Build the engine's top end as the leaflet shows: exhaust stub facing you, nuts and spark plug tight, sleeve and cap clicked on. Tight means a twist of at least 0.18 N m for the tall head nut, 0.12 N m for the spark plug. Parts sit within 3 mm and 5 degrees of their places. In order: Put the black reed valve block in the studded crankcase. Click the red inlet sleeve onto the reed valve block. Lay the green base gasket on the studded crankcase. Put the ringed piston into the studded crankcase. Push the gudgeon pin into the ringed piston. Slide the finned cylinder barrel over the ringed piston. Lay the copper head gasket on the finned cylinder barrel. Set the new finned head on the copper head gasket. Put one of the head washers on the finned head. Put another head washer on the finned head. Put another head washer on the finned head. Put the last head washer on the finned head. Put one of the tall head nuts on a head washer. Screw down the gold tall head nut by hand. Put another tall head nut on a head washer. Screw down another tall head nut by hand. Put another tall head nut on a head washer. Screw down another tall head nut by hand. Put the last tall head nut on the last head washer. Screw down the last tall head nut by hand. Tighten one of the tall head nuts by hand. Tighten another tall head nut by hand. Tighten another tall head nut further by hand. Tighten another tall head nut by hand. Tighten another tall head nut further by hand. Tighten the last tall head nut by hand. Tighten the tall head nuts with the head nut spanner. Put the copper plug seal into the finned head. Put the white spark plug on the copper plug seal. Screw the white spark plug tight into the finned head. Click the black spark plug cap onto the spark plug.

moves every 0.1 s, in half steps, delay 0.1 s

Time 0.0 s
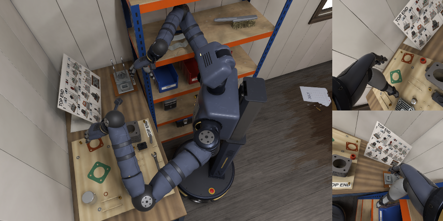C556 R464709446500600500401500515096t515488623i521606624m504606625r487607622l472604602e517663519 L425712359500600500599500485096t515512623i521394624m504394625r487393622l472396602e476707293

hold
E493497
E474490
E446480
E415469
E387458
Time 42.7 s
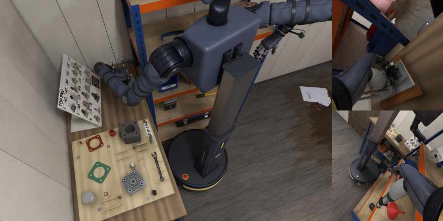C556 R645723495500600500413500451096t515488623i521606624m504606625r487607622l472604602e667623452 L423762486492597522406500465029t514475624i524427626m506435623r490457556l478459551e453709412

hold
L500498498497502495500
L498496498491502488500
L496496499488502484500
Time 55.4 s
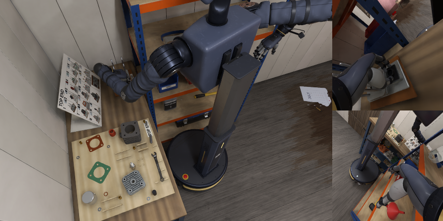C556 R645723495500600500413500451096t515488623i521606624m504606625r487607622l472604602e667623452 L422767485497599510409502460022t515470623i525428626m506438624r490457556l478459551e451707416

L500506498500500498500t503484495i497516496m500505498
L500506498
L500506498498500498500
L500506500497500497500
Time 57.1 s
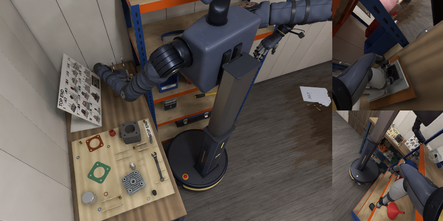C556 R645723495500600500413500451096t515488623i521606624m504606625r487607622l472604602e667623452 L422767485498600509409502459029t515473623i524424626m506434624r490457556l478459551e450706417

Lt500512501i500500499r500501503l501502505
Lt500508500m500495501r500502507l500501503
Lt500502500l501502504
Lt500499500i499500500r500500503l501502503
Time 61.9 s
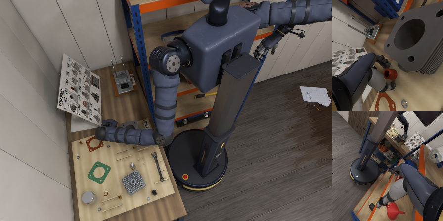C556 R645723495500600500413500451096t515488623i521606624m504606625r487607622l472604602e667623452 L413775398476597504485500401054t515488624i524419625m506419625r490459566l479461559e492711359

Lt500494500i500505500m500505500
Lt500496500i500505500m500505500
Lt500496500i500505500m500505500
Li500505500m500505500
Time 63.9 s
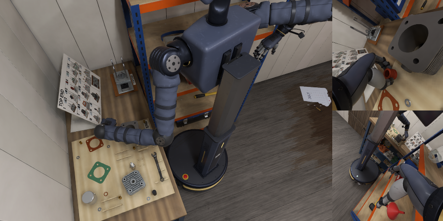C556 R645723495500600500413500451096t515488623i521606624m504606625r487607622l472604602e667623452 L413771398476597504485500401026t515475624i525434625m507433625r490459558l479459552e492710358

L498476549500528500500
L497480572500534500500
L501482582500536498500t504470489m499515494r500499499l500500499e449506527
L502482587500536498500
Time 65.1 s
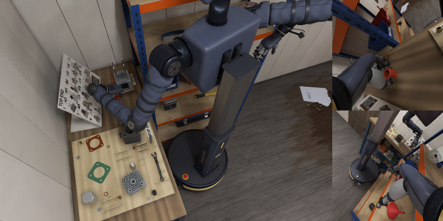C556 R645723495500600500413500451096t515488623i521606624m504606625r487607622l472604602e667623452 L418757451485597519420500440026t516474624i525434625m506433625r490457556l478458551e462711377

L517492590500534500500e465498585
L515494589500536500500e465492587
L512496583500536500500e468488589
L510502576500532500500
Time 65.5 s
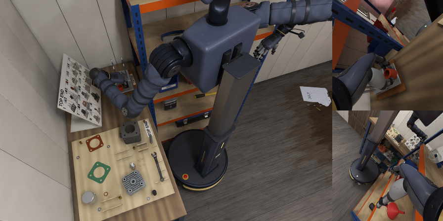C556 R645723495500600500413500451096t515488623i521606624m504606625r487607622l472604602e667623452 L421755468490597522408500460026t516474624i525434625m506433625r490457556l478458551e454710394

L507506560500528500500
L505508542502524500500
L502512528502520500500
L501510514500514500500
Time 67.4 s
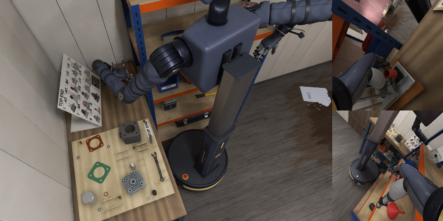C556 R645723495500600500413500451096t515488623i521606624m504606625r487607622l472604602e667623452 L423761484497597524401500487026t516474624i525434625m506433625r490457556l478458551e448705413

L500512500
L502512500
L500516500
L498512500
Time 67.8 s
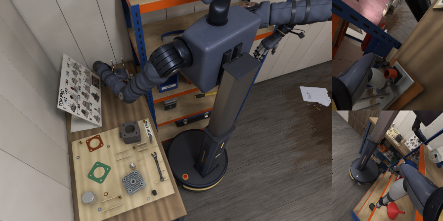C556 R645723495500600500413500451096t515488623i521606624m504606625r487607622l472604602e667623452 L423763484497597524401500487026t516474624i525434625m506433625r490457556l478458551e449705414

L500510500
hold
hold
hold
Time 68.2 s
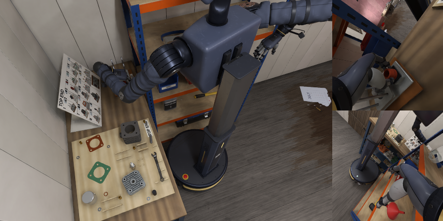C556 R645723495500600500413500451096t515488623i521606624m504606625r487607622l472604602e667623452 L423764484497597524401500487026t516474624i525434625m506433625r490457556l478458551e449705414

hold
hold
hold
L500500500
hold
hold
hold
L500500500
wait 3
Lt502478493i498511496m500511496
L500502500t501494499i499503499m500503499
L500504500t500501500i500499500m500499500
Lt500502500i500498500m500498500
L500504500t500503500i500497500m500497500
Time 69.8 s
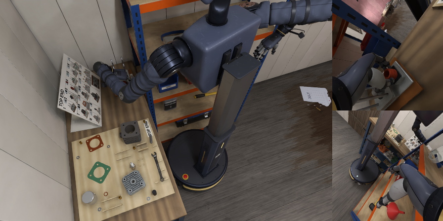C556 R645723495500600500413500451096t515488623i521606624m504606625r487607622l472604602e667623452 L423764484497597524401500487028t516476624i524433625m506432625r490457556l478458551e449705414

Lt500504500i500495500m500496500
Lt500509500i500490500m500490500r500501502l500501501
Lt500507500m500492500r500502506l501502505
L500500500t499504500i499495500r500501504l501501504
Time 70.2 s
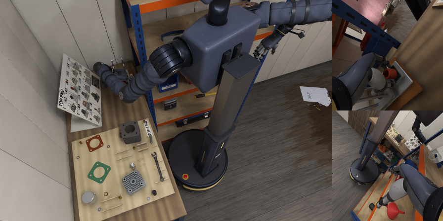C556 R644723495500600500413500451096t515488623i521606624m504606625r487607622l472604602e667623452 L423765484497597524401500487040t516481624i525427625m506426625r490457556l478459551e449706414

Lm500499500l501501503
Lr500502504l500501504
Lt500499500
L500492500l500500503
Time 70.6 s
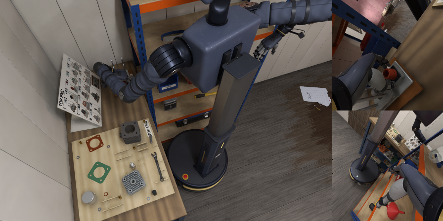C556 R645723495500600500413500451096t515488623i521606624m504606625r487607622l472604602e667623452 L423765484497597524401500487049t515486624i524422625m506421625r490459562l478461556e449706415

L500464500r500500502
L500442498500498500500r500499501l501500501
L500452492500486500500r500499501
L503472485500472498500
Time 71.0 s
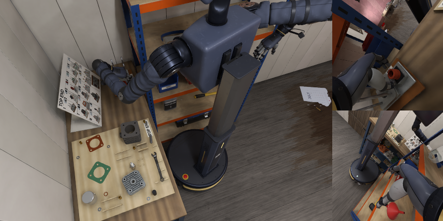C556 R645723495500600500413500451096t515488623i521606624m504606625r487607622l472604602e667623452 L423758484496597524401500487048t515485624i524422625m506421625r490461565l478461559e448705413

L503486477500466498500
L502494471500466500500
L502498463500464500500
L503498456500464500500
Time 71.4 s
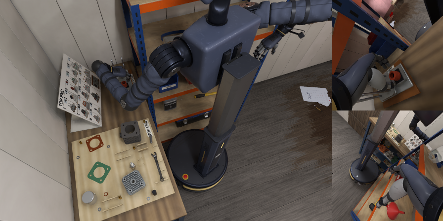C556 R645723495500600500413500451096t515488623i521606624m504606625r487607622l472604602e667623452 L424754479492597522407500464048t515485624i524422625m506421625r490460566l479461559e452709403

L504498452500464498500
L503498446498464498500
L502498442498464498500
L501498438500466498500e547510441
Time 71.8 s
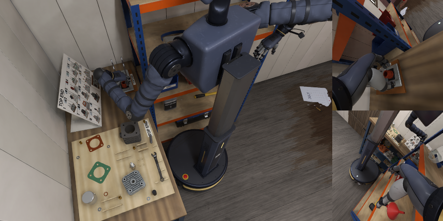C556 R645723495500600500413500451096t515488623i521606624m504606625r487607622l472604602e667623452 L424754468487597518420500440048t515485624i524422625m506421625r490460566l479461559e460713390

L500500434500466498500e549508444
L498502433498464498500e549506444
L496502431498464498500e548502447
L495502428498464498500e551498450
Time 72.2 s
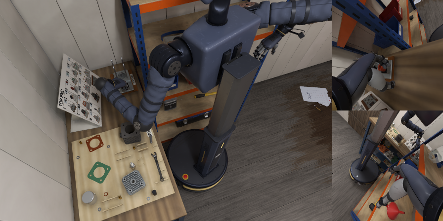C556 R645723495500600500413500451096t515488623i521606624m504606625r487607622l472604602e667623452 L424753454484598513439501421048t515485624i524422625m506421625r490460566l479461559e470714377

L492502426498466498500
L490504424497466497500
L488506425499464496500
L486506423499464496500
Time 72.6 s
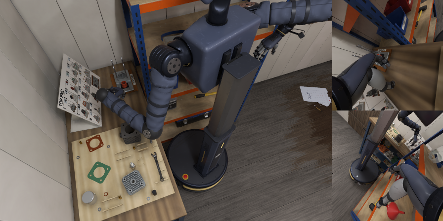C556 R645723495500600500413500451096t515488623i521606624m504606625r487607622l472604602e667623452 L423754438483598508462500408048t515485624i524422625m506421625r490460566l479461559e481713367

L481506422499464496500
L479508421499466496500e537496482
L475510421499466496500
L473510422499464494500
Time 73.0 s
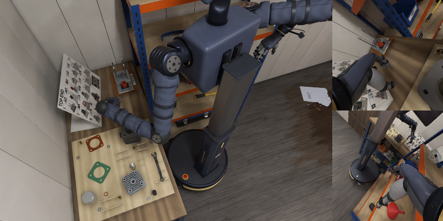C556 R645723495500600500413500451096t515488623i521606624m504606625r487607622l472604602e667623452 L419755420484599503488501401048t515485624i524422625m506421625r490460566l479461559e490712361

L471510420499464494500
L469510421499466496500
L467512421501466496500
L465512422501464494500
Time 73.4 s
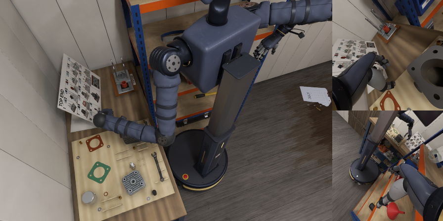C556 R645723495500600500413500451096t515488623i521606624m504606625r487607622l472604602e667623452 L413757403488599499515501401048t515485624i524422625m506421625r490460566l479461559e495711358

L464512420501464494500e498500500
L462512420501466496500
L462514420503466495500
L462514420501464496500
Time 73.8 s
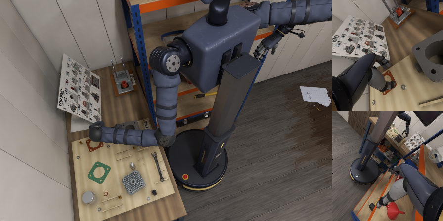C556 R645723495500600500413500451096t515488623i521606624m504606625r487607622l472604602e667623452 L406760385493600499540502409048t515485624i524422625m506421625r490460566l479461559e494710358

L464514418501464496500
L468512417502464498500
L472512418502466498500
L477514419502466498500
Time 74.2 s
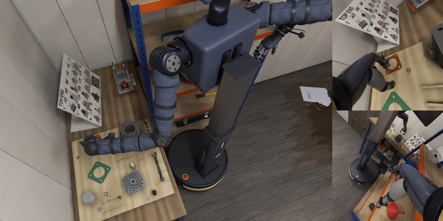C556 R645723495500600500413500451096t515488623i521606624m504606625r487607622l472604602e667623452 L399763369496600500561502421048t515485624i524422625m506421625r490460566l479461559e491709356

L482514426502468498500
L488516435502472500500
L491520449500478500500
L496520464500484500500
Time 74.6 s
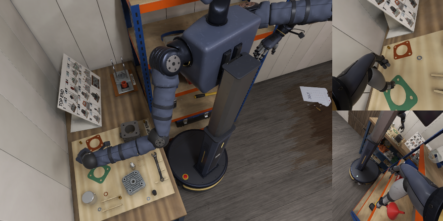C556 R645723495500600500413500451096t515488623i521606624m504606625r487607622l472604602e667623452 L395766351498600502580502440048t515485624i524422625m506421625r490460566l479461559e488708355

L498512482
hold
hold
hold
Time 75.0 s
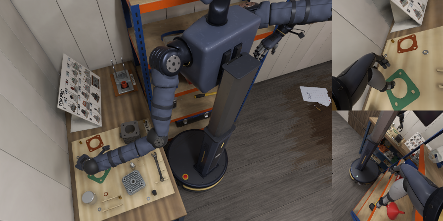C556 R645723495500600500413500451096t515488623i521606624m504606625r487607622l472604602e667623452 L394769346498600502584502446048t515485624i524422625m506421625r490460566l479461559e486708355

Lt500501500i500498500m500501500
Lt500507501i498491502m499512495
L500500500500498500500t500517501i495481501m499529477
Lt500523499i494478498m500532459
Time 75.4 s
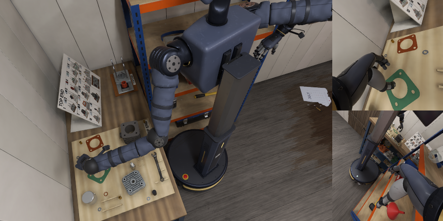C556 R645723495500600500413500451096t515488623i521606624m504606625r487607622l472604602e667623452 L394769346498600501584502446052t515489625i522415627m506430622r490460566l479461559e487708355

Lt500519498i497484497m499519459
Lt500511498i497491498
Li497497499m501500490
hold
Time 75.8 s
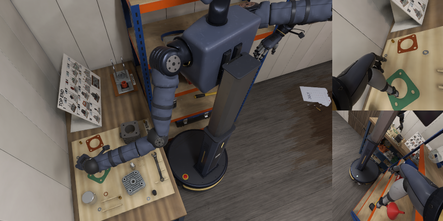C556 R645723495500600500413500451096t515488623i521606624m504606625r487607622l472604602e667623452 L394769346498600501584502447071t515512623i517395624m506456576r490460566l479461559e487708355

Lt500499500i498501500
Lt500491501i499509501
Lt500485501i500511502
Lt500486497i500514497
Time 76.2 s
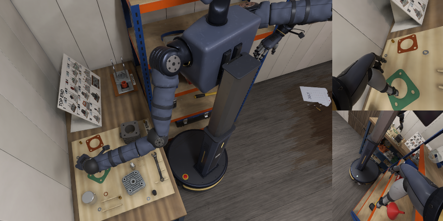C556 R645723495500600500413500451096t515488623i521606624m504606625r487607622l472604602e667623452 L394769346498600501584502447062t515506624i515401625m506456575r490460566l479461559e487708355

Lt500488491i500512491
Lt501487483i501512484
Li501511486
Lt501488491i501511492
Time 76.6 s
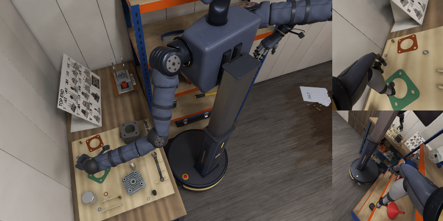C556 R645723495500600500413500451096t515488623i521606624m504606625r487607622l472604602e667623452 L394769346498600501584502447034t516487612i516419612m506456575r490460566l479461559e487708355

Lt500494498i499499500
Lt500489497i501509497m500500498r500500499l500500499
Lt500499500i501505499m500500499r500500501l500499500
Lt501499500r500500501l500500501
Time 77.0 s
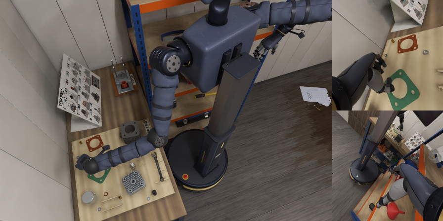C556 R645723495500600500413500451096t515488623i521606624m504606625r487607622l472604602e667623452 L394769346498600501584502447018t516476606i517429607m506456574r490460565l479461559e487708355

Lt500501501m500500501l500500501
Lt500499500i500502500
Lt501487495i502514494m500500498r500499498l500500498
L500506500t500499500i500499500m500501500r500500499l500500499
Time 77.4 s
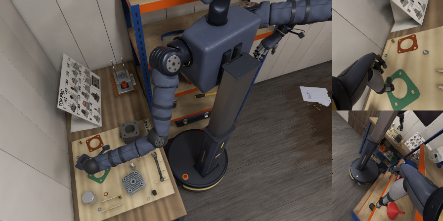C556 R645723495500600500413500451096t515488623i521606624m504606625r487607622l472604602e667623452 L394769346498600501584502447018t517476607i517431607m506456574r490460566l479461560e487708355

L500514500i499496502m500500501
L500518500r500500501
L500520500l501500501
L500520500498500498500i500499500
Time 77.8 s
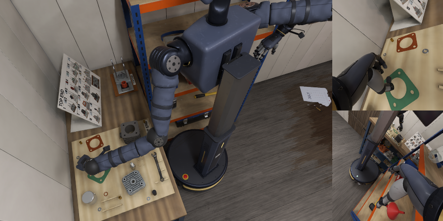C556 R645723495500600500413500451096t515488623i521606624m504606625r487607622l472604602e667623452 L394772346498600501585502447016t517475606i517431608m506456574r490460566l478461559e486708356

L500520500t500501500
L500520500
L500520500
L500520500
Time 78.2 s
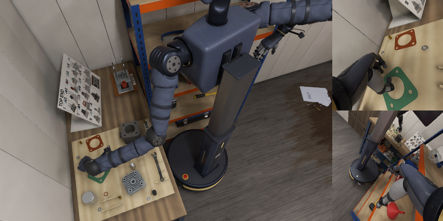C556 R645723495500600500413500451096t515488623i521606624m504606625r487607622l472604602e667623452 L394777346499600501585501447017t517476607i517430608m506456574r490460566l479461560e485709357

L500520500
L500520500
L500518500
L498514500
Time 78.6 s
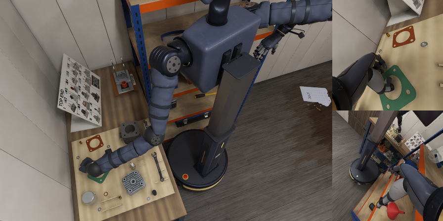C556 R645723495500600500413500451096t515488623i521606624m504606625r487607622l472604602e667623452 L394781346499600500585501447017t517476607i517430608m506456574r490460566l479461560e483709358

L500506500
hold
hold
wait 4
L500504500
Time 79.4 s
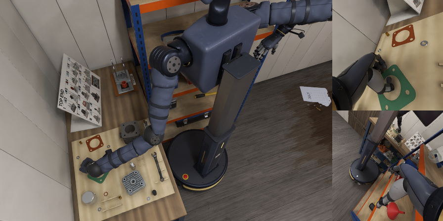C556 R645723495500600500413500451096t515488623i521606624m504606625r487607622l472604602e667623452 L394782346499600501585501447017t517476606i517430607m506456574r490460566l479461560e482709359

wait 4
Lt501495500i501505500
hold
Li500505500
Li500504500
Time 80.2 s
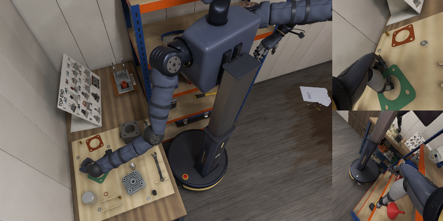C556 R645723495500600500413500451096t515488623i521606624m504606625r487607622l472604602e667623452 L394782346499600500585501447012t517472606i518435607m506456574r490460566l479461560e482709359

L500504500i500504500
Lt500498500i500504500
Lt500497501i500504501
Lt500499500i500501500
Lt501495498i501504498m500500497r500500498l500500498
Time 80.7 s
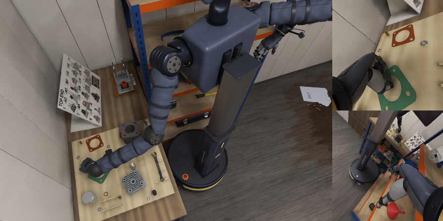C556 R645723495500600500413500451096t515488623i521606624m504606625r487607622l472604602e667623452 L394782346499600500585501447008t517471607i518438608m506456574r490460566l479461560e482709359

Lt501492496i502508496r500500497l500500497
Lt501492496i502509496m500500497r500500497
Lt501490496i502510496m500500497r500500497l501500497
Lm500500497r500500497
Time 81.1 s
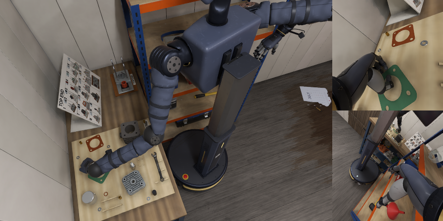C556 R645723495500600500413500451096t515488623i521606624m504606625r487607622l472604602e667623452 L394782346499600500585501447008t518470607i518438608m506456571r490460563l479461557e482709359

L500500500i501510495m500500497r500500497l501499498
L500498500m500500497r500500497l500500498
L498494500t500492496i501509496m500500497l500500498
L498486500t500495497i501506497m500500497r500499497l500500498
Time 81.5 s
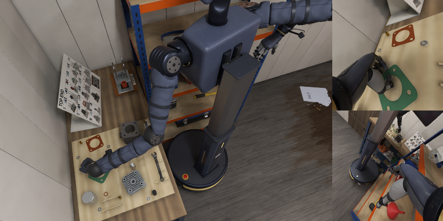C556 R645723495500600500413500451096t515488623i521606624m504606625r487607622l472604602e667623452 L394782346499600500585501447008t518470607i518438608m506456567r490460559l479460554e482709359

L501470506500502500500t500496498i501505498m500500497l500499498
L505446513500506500500m500499498
L507432533500514500500r499499499l500499499
L513430559502522500500i501506497l500499500
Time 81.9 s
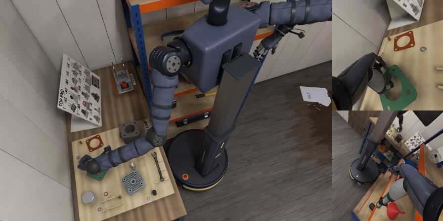C556 R645723495500600500413500451096t515488623i521606624m504606625r487607622l472604602e667623452 L395773348499600500583501444008t518470607i518438608m506455564r490459557l479460552e485709357

L516434576502528500500t499495497i501507497r499498499
L516438586500532500500t500494497i502508496m500500499l500499500
L515444591500534500500t500493496
L514450593502534500500t500492496i502509495
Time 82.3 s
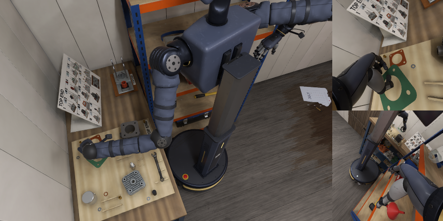C556 R645723495500600500413500451096t515488623i521606624m504606625r487607622l472604602e667623452 L398759365498600500569501427008t518470607i518438608m506455563r490457556l478458551e490708355

L512454596502534498500t500491495i501510494
L513456598502534498500
L511460598502534500500
L509462600502534500500l500500499
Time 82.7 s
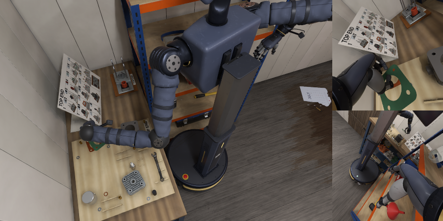C556 R645723495500600500413500451096t515488623i521606624m504606625r487607622l472604602e667623452 L401749386499600501548501412008t518470607i518438608m506455563r489457556l478458551e488707354

L508464603502532500500e459504519
L508468603502530500500t500492496i502510495e456506526
L506472603502528500500t500493497i502509496
L506474603500526500500t500494497i501508496
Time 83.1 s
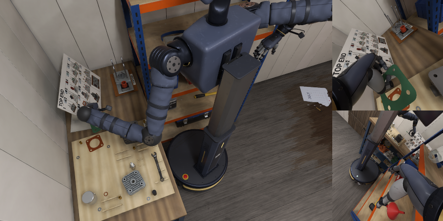C556 R645723495500600500413500451096t515488623i521606624m504606625r487607622l472604602e667623452 L402742408499600501526502403008t518470607i518438608m506455563r489457556l478458551e480708357

L506476603500524500500t500495497i501507496
L508478605502524500500t500494497i501508496
L507480607502522500500t500493496i502509495
L506482605502518500500t500492496
